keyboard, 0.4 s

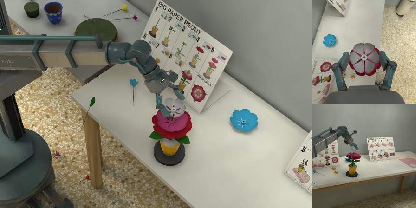R 103 1417 1110, 54 75 -37, -57 0 -82, 78. Base. Camera 1710, 2 79 62, 100 -3 0

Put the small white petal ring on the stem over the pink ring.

> a1 s1 x1
